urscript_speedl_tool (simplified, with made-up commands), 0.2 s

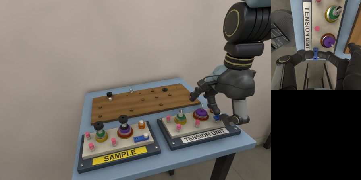R 243 328 366, -2 100 6, -21 -6 98, 8, tips 0 -17 158, 30 108 169, 0 14 160, -30 110 169. Base. Camera 382, -4 50 87, 100 8 0

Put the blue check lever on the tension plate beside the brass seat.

speedl(in_tool([0.001, 0.001, 0.013, 0.00, 0.00, 0.00]), a=5)
rq_move(255)
set_thumb([0.000, 0.000, 0.000])
set_index([0.000, 0.000, 0.000])
set_middle([0.000, 0.000, 0.000])
set_ring([0.000, 0.000, 0.000])
set_base([0.000, 0.000, 0.00])
